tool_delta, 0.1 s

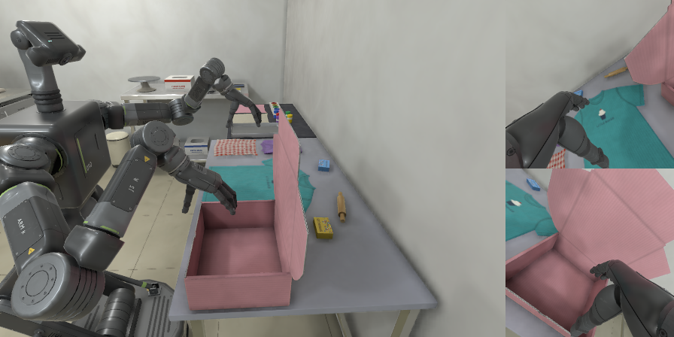R -115 403 562, -1 100 0, 99 1 14, 96, tips 15 -12 123, 21 106 124, 4 106 125, -13 107 122, -28 104 102. L -38 323 992, 0 100 0, -99 0 -14, 96, tips 15 12 123, 21 -106 124, 4 -106 125, -13 -107 122, -28 -104 102. Base. Camera 635, 0 46 89, 100 0 0

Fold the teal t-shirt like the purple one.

R500500500 L500500500 B500560483
